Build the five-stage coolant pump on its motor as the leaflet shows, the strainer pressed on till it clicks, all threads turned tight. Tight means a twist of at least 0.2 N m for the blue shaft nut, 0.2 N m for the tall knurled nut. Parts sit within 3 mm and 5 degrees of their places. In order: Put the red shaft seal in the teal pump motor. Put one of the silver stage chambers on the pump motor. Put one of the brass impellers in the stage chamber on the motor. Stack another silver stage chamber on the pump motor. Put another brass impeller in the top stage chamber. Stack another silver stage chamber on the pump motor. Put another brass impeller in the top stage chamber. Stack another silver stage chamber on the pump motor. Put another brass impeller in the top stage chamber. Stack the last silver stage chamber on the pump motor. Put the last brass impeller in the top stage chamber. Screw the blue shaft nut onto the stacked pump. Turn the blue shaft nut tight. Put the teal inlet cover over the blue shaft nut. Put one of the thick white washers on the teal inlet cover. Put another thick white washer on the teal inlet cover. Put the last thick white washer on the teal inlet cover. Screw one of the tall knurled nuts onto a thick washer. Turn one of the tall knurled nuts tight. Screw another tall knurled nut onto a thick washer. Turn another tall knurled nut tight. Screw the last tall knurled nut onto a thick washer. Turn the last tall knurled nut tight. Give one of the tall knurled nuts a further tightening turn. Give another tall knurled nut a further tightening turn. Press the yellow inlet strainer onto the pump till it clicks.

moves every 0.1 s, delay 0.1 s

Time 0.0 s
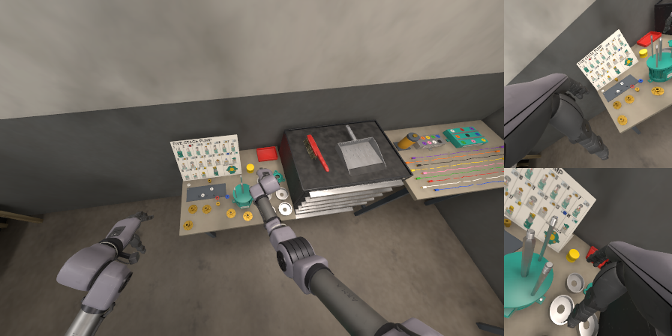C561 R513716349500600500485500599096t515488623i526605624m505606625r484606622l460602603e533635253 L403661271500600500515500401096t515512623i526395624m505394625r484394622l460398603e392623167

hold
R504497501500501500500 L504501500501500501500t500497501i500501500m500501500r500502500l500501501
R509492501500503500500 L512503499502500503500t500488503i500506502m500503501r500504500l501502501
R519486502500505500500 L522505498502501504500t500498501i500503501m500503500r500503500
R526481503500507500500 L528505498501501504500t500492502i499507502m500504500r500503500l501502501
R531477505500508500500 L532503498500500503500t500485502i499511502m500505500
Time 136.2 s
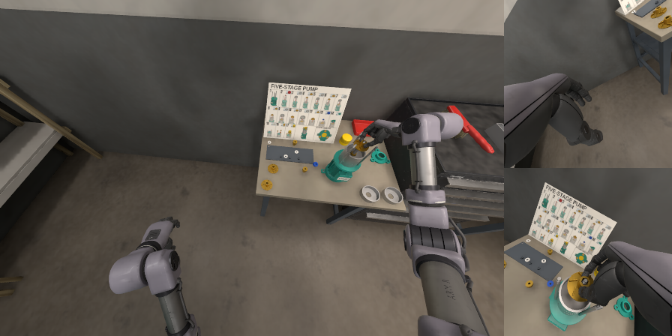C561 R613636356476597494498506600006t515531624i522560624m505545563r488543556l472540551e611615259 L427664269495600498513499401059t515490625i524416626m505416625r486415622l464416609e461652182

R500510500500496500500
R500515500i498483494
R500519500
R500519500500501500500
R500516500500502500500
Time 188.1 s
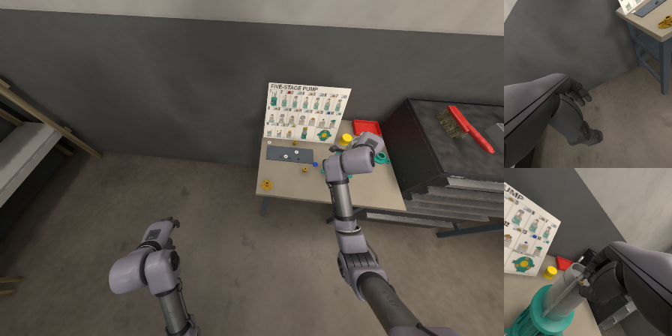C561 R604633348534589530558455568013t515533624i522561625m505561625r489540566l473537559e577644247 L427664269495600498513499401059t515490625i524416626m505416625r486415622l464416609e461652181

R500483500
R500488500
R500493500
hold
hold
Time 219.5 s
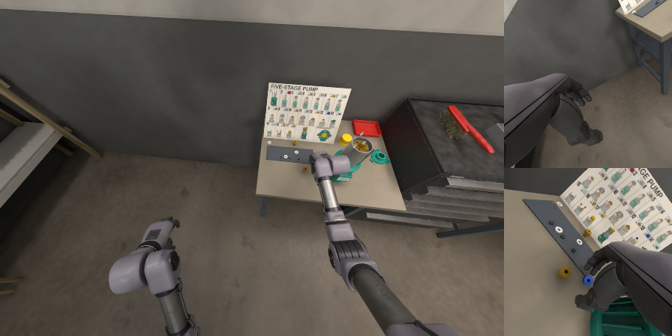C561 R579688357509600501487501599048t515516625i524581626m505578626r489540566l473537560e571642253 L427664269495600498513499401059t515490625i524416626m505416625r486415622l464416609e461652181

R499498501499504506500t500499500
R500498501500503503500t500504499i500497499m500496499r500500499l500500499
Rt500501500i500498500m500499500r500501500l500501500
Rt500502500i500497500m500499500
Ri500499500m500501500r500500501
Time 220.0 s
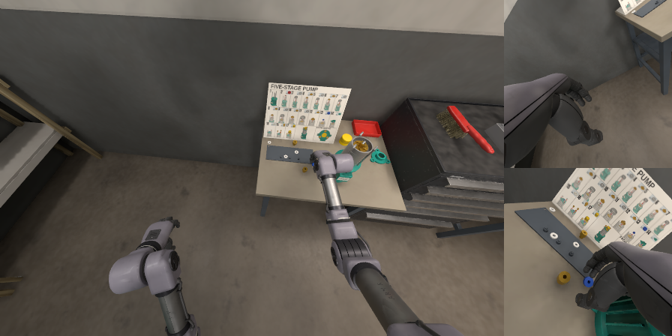C561 R579687357501600500494501600041t515518624i523575625m505574625r489540565l473537559e572641253 L427664269495600498513499401059t515490625i524416626m505416625r486415622l464416609e461652181

Ri500500499
Ri500501500l500499500
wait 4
Rt500497501i500504501m500496498
Rt500489502i501514502m500483488
Rt500478501i502520501m500471468
Rt500475498i502523498m500476459
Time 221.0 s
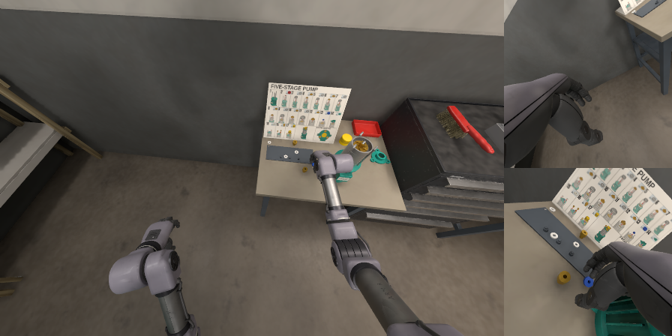C561 R579687357501600500494500600047t515511626i524585628m505561616r489540566l473537560e572641253 L427664269495600498513499401059t515490625i524416626m505416625r486415622l464416609e461652181

Rm500489466
Rt500490498i501508498m500498486
Rm500499494
Rm500500497
hold
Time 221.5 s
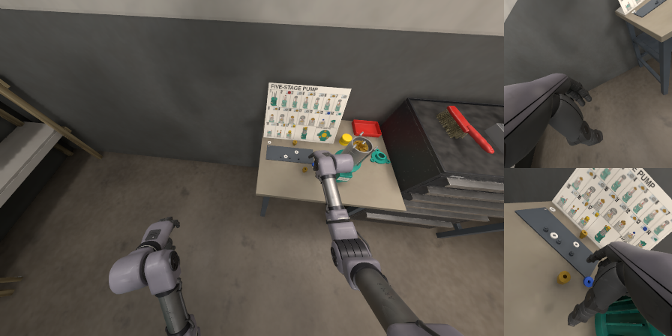C561 R579687357501600500494500600070t515489623i526605625m505543576r489540566l473537560e572641253 L427664269495600498513499401059t515490625i524416626m505416625r486415622l464416609e461652181

hold
R502499501500500498500t500509502i500497501
R503498503500500495500t500511502i499495501
R505496505501500492500
R506496507501500489500t500505500i499496500
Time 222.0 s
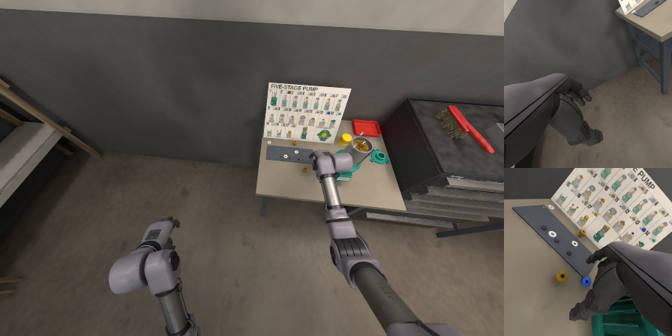C561 R580686358506600500494501600060t515497624i525600626m505544575r489540566l473537560e572641254 L427664269495600498513499401059t515490625i524416626m505416625r486415622l464416609e461652182

R508495508501500487500t500504500i499496500
R508494509501500486500t500504500i500496500
R508495508501500487500t500505500i500496500
R506497506501500489500t500504500i500496500
R504498504501500492500t500504500i500496500
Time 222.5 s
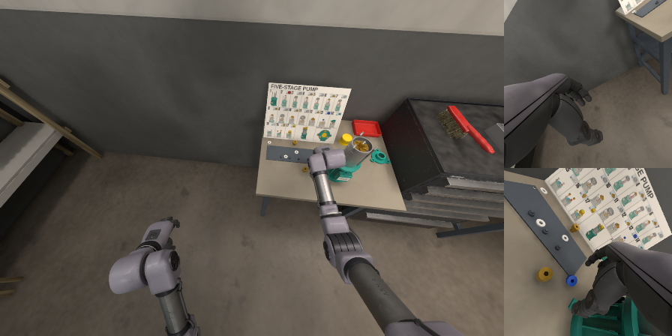C561 R585684362528596502494500600050t515504625i525594626m505544575r489540566l473537560e567640257 L427664269495600498513499401059t515490625i524416626m505416625r486415622l464416609e461652181

R503499503500500495500t500504500i500496500
Rt500504500i500496500
Rt500504500i500496500
Rt500503500i500496500
Rt500503500i500496500
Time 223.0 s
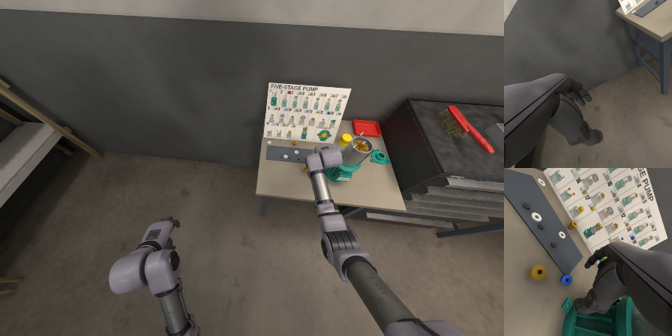C561 R586683363534594502494500600040t515510625i524587626m505544575r489540566l473537560e565639259 L427664269495600498513499401059t515490625i524416626m505416625r486415622l464416609e461652181

Ri500496500
Rt500502500i500496500
Rt500502500i500496500
Rt500502500i500495500
Rt500502500i500495500
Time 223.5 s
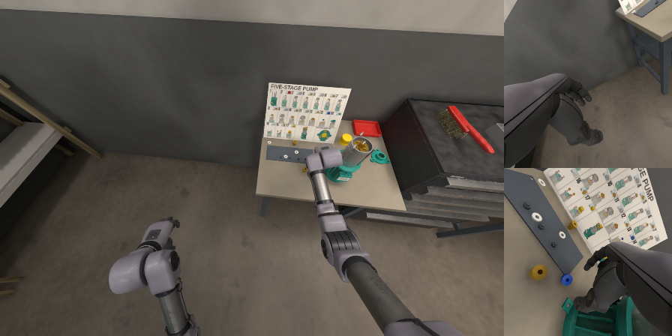C561 R586683363533594502494500600034t515513625i523580626m505544575r489540566l473537560e565639259 L427664269495600498513499401059t515490625i524416626m505416625r486415622l464416609e461652181

Rt500503500i500495500
Rt500503500i500495500
Ri500497500
Rt500495501i501506501m500500509
Rt500486501i501516502m500507529
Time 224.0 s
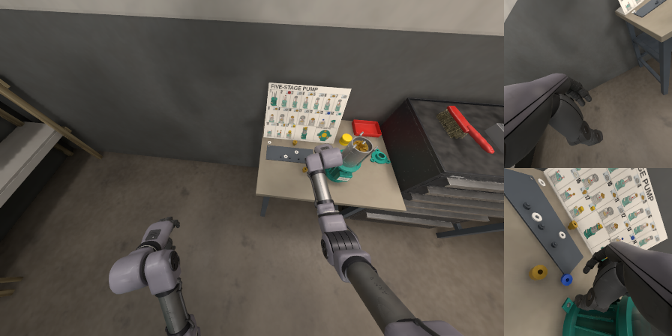C561 R586683363533594502494500600030t515515625i523576626m505543577r489540566l473537560e565639258 L427664269495600498513499401059t515490625i524416626m505416625r486415622l464416609e461652181

Rt500478500i502526500m500535546
Rt500479498i502523497m500554538
Rt500486497m500547518
hold
Rm500514499
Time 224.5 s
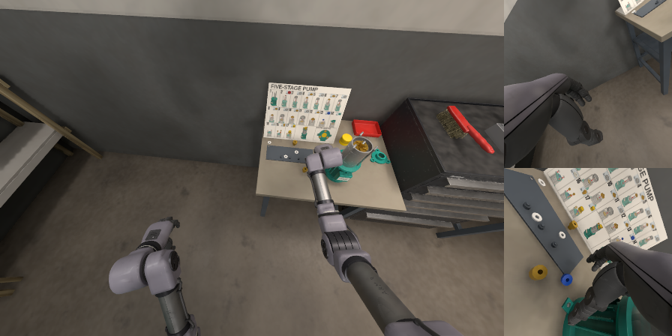C561 R586683363533594502494500600096t515489623i526605625m505596626r489540566l473537560e565639259 L427664269495600498513499401059t515490625i524416626m505416625r486415622l464416609e461652181

hold
hold
R500499500500503501500t500506501i500496501m500498500
R499499501500505502500t500510501i499493501m500494500
R499498503500508504500t500511501i499491500m500491500
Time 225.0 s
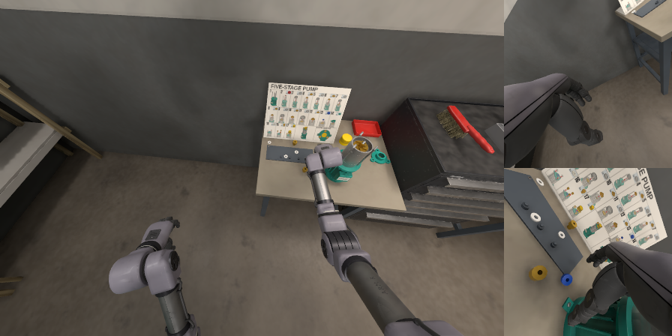C561 R586683363533595501497500600096t515491624i526602625m505604625r489540566l473537560e565639259 L427664269495600498513499401059t515490625i524416626m505416625r486415622l464416609e461652181

R499498504501511506500t500511500i499490500m500490500
R499501504501513507500t500510500i499490500m500490500
R498505503501514507500t500511500i499490500m500489500
R498510503501514507500t500511500i499490500m500489500
R498515503501512506500t500511500i499490500m500489500
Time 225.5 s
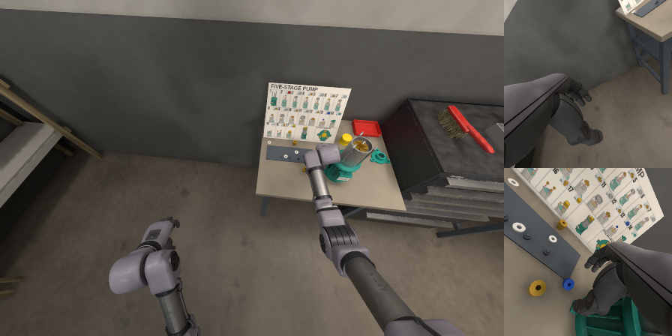C561 R584685365520598496521500598059t515511624i524584625m505586625r489540566l473537560e563636263 L427664269495600498513499401059t515490625i524416626m505416625r486415622l464416609e461652181

R499516502501509505500t500504500i500495500m500490500
R500516502501507503500t500503500i500495500m500495500
R500517501501504502500t500502500i500496500m500496500
R500517501501502501500t500499500i500499500m500499500
R500515500t500504500i500498500m500497500r500500499l500500499
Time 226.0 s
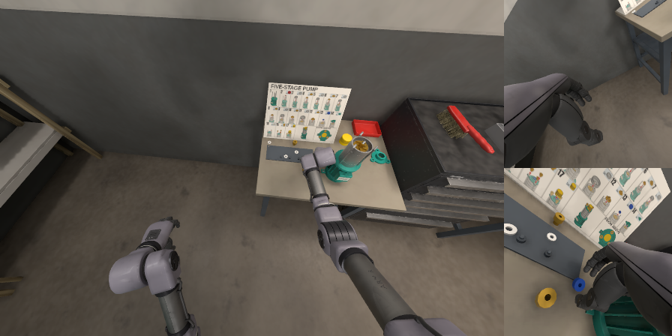C561 R584694366514599495532500595044t515517624i523576625m505576625r489540566l473537560e562634265 L427664269495600498513499401059t515490625i524416626m505416625r486415622l464416609e461652181

R500513500500501500500t500501500m500499500l500501500
Rt500502500m500499500
R500502500
Rr500500501
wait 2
R499501498500499500500
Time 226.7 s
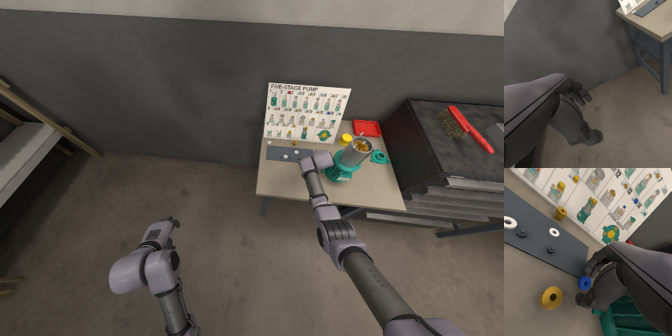C561 R584697366514599496532500595041t515519624i523575625m505575625r489540566l473538560e561634266 L427664269495600498513499401059t515490625i524416626m505416625r486415622l464416609e461652181

R498501496
R497501495500498500500
R497501495
R498501495500498500500
R498501495
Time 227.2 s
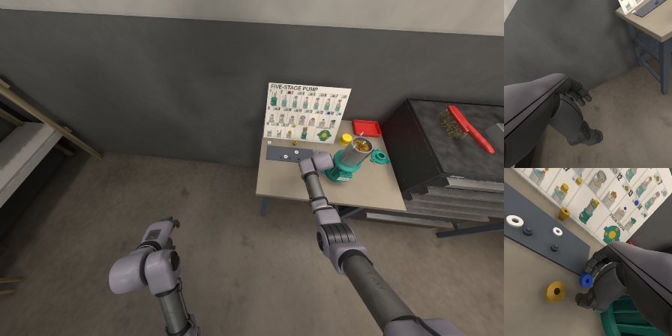C561 R583697364514599497530499596041t515519624i523575625m505575625r489540566l473538560e562636263 L427664269495600498513499401059t515490625i524416626m505416625r486415622l464416609e461652181

R498501495500498501500
R497501495500498503500
R498501495500498503500
R498501495500498503500
R498501494500499503500
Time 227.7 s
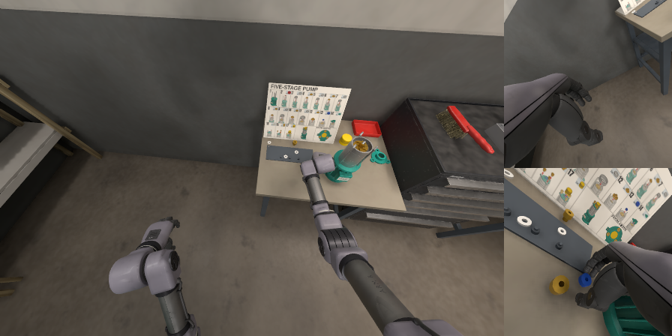C561 R582697362510599498526500596041t515519624i523575625m505575625r489540566l473538560e563639259 L427664269495600498513499401059t515490625i524416626m505416625r486415622l464416609e461652181

R499501494500499503500
R499501495501498502500
R499501496501498502500
R498502496501498503500
R498502496500498503500
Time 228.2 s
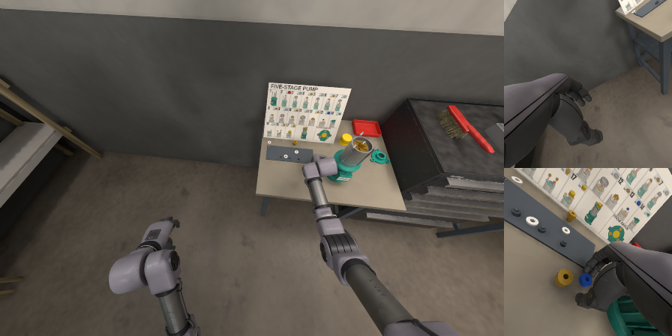C561 R581698359506600499523500597041t515519624i523575625m505575625r489540566l473538560e565641256 L427664269495600498513499401059t515490625i524416626m505416625r486415622l464416609e461652182

R498502496500499503500
R498502496501499503500
R498502495501498503500
R499501495
R500501497500499501500
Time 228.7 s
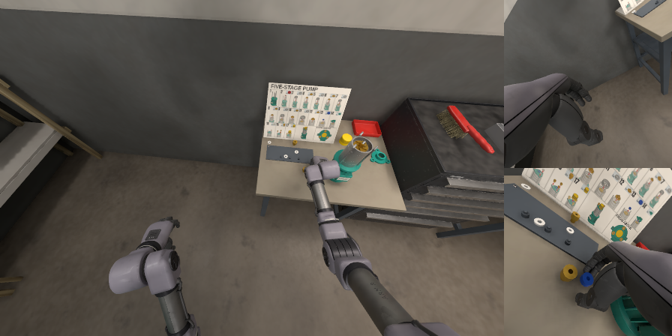C561 R580699357501600500521500598041t515519624i523575625m505575625r489540566l473538560e566642253 L427664269495600498513499401059t515490625i524416626m505416625r486415622l464416609e461652182

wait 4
R499501500
Rt499500500
hold
Ri500501500
hold
hold
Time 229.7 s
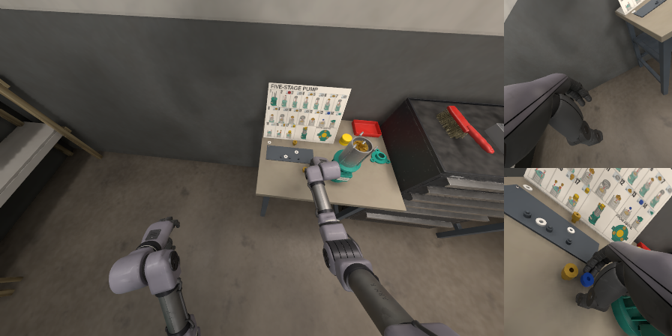C561 R579699357500600500520500598041t515519624i523575625m505575625r489540566l473538560e567643252 L427664269495600498513499401059t515490625i524416626m505416625r486415622l464416609e461652181

R501501502t500503500i500497500m500497500
R502501504t501506500r500500499l500500499
R502501505t501513498i500494499m500495499r500500497l500500497
R502501504t502518496i499492498m500492498
R501501503t501516496i499492498m500492498r500500497l500500498
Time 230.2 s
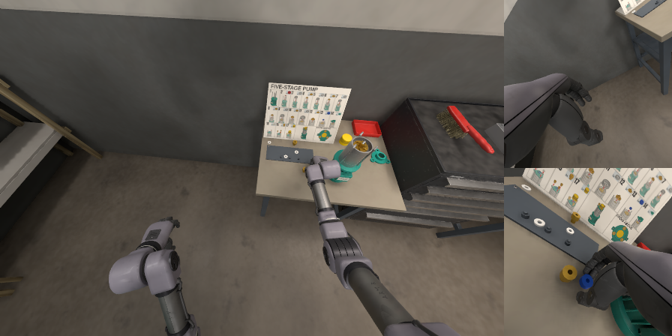C561 R580699358500600500520500598027t515527623i523570625m505570624r489540564l473538558e567641255 L427664269495600498513499401059t515490625i524416626m505416625r486415622l464416609e461652181

R501500502500500501500i500494499m500494498r500500497l500500498
Rt500509498i500494499m500494499r500500497l500500498
R501500501500500500500t500504500i500497500m500497500r500500497l500500498
R500500500t501505499i500497500m500497500r500501497l500500498
Rt501507499i500496500m500496499r500501497l500501498
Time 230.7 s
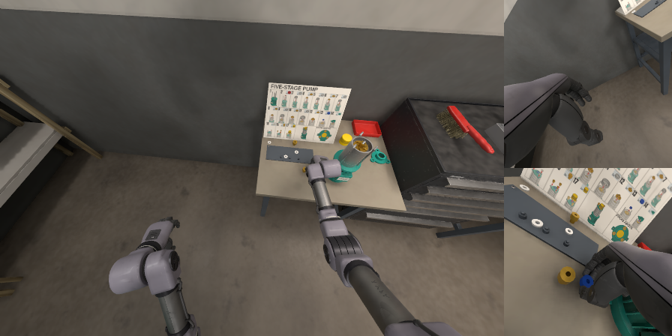C561 R580699359500600500520500598020t515532623i522566624m505567624r489540560l473538555e567641255 L427664269495600498513499401059t515490625i524416626m505416625r486415622l464416609e461652181

Rt501508498m500495499l500501498
Ri500495499r500501498l500501498
Rt501509498m500494499l500501498
Ri500495499r500501499
Rr500501499l500501499
Rt501510497i500495499
R500497500t502511497i500494499m500494498
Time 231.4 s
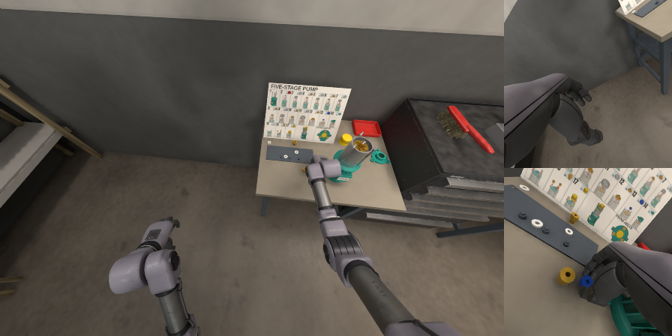C561 R580699359500600500520500598019t515531624i522565625m505566625r488543556l472540551e567641255 L427664269495600498513499401059t515490625i524416626m505416625r486415622l464416609e461652181

R499490501t502512496m500493497
R499482502t501509498i500495499m500495498
R500477503
R502472502
R503465501
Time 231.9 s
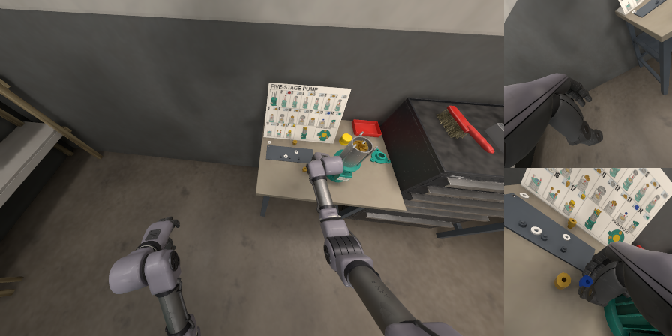C561 R580691360500600500520500598019t516531624i522565625m505566625r488543556l472540551e568641255 L427664269495600498513499401059t515490625i524416626m505416625r486415622l464416609e461652181

R503459500
R504452500t501510496m500495498
R505448500t501512496i500494498m500494498
R506445499t501514496i500493498m500493498
R506447499m500493497
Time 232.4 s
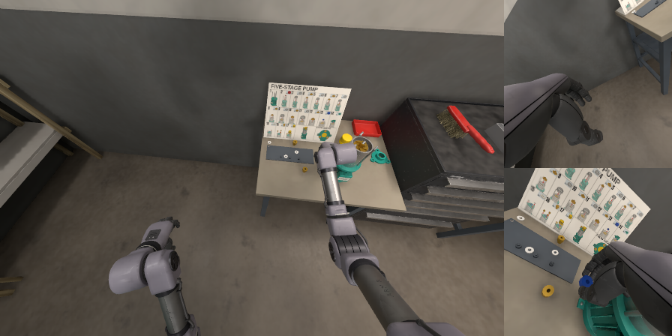C561 R582667360500600500520500598019t515532623i522565625m505566625r488543556l472540551e572638258 L427664269495600498513499401059t515490625i524416626m505416625r486415622l464416609e461652182

R505451500t502514496
R506458500
R507463499t502511496i500495498m500494498
R511465498t501509498i500496499m500495499
R518465498
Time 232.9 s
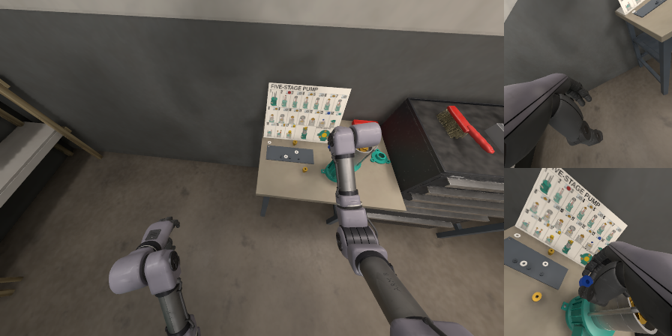C561 R586644359500600500520500598019t516532623i522565625m505566625r488543556l472540551e578633264 L427664269495600498513499401059t515490625i524416626m505416625r486415622l464416609e461652181

R522465498m500495498
R522470497t501509497
R519478497
R515485497
R517490497
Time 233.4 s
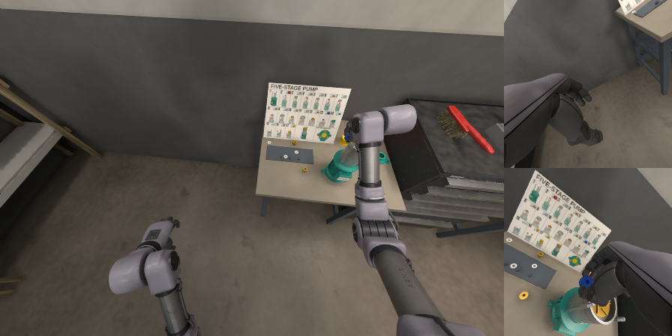C561 R596629358500600500520500598019t516531624i522565625m505566625r488543556l472540551e588626267 L427664269495600498513499401059t515490625i524416626m505416625r486415622l464416609e461652181

R521495497
R526498496
R527499496
R524499497
R517500498
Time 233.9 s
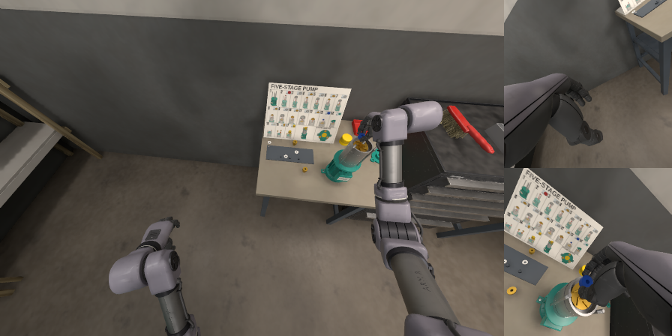C561 R607626356500600500520500598019t516531624i522565625m505566625r488543556l472540551e598622264 L427664269495600498513499401059t515490625i524416626m505416625r486415622l464416609e461652181

R510500498
hold
R501500500
hold
hold
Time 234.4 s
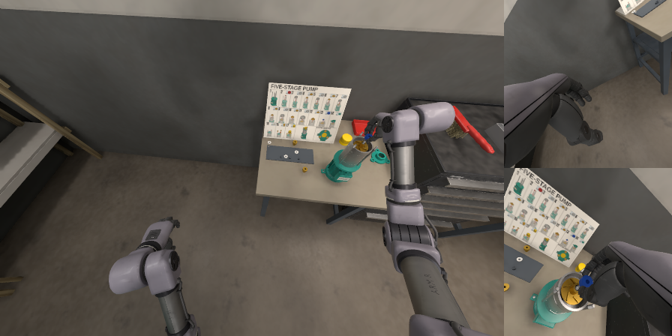C561 R612626355500600500520500598019t516531624i522565625m505566625r488543556l472540551e602621263 L427664269495600498513499401059t515490625i524416626m505416625r486415622l464416609e461652181

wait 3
R500501499
R499504499
R499505499501500500500
R499505499
R500505499
R500506499
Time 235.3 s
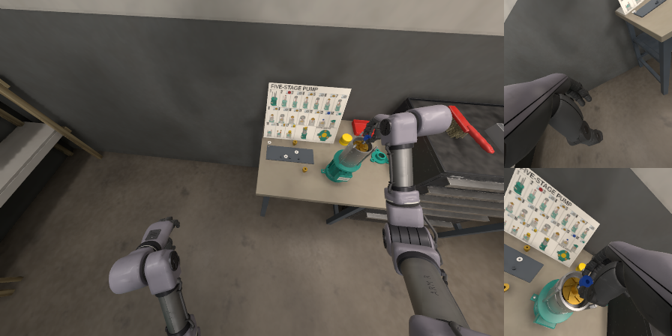C561 R611628355500600501520499598019t516531624i522565625m505566625r488543556l472540551e602622261 L427664269495600498513499401059t515490625i524416626m505416625r486415622l464416609e461652182

R500506500
R500506500
R500505500
R500505500
R500504500
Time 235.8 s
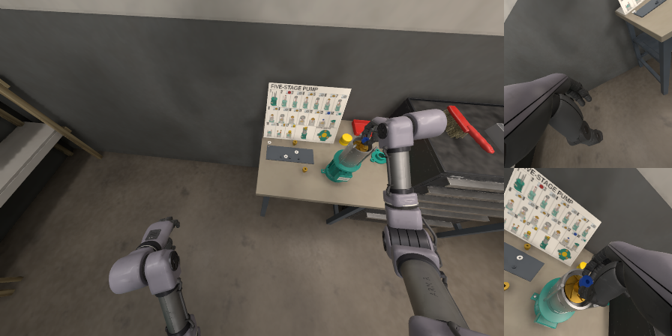C561 R611631355500600501520499598019t516531624i522565625m505566625r488543556l472540551e602623260 L427664269495600498513499401059t515490625i524416626m505416625r486415622l464416609e461652181

R500503500
Rt501510497
R500500500t501513496i500494498m500494498
Rt501514496
hold
Rt501514496i500493499m500493498
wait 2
R500501501500519500500t501512496i500494498m500494498
R500501502500539499500t502519493i499491497m500491496r500500501l500500501
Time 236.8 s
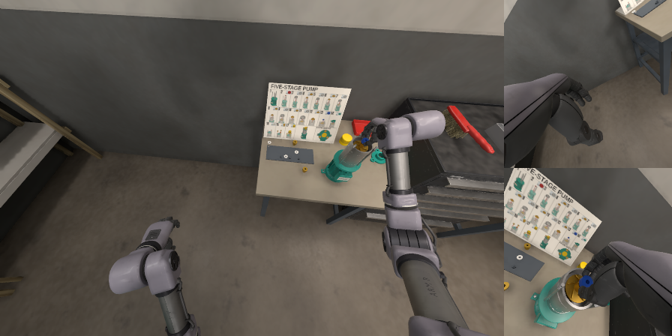C561 R612632355500600501522499597018t516531624i522565625m505565625r488543556l472540551e600624261 L427664269495600498513499401059t515490625i524416626m505416625r486415622l464416609e461652181

R500501502500548499500t503528488i499487495m500487494
R500501502500549499500t504533485i499485495m500485494
R501500502499549500500t505536483i499484494m500483493
R501500501499549500500t505537481i499483494m500482492r500500499l500500499
R501500501499549499500
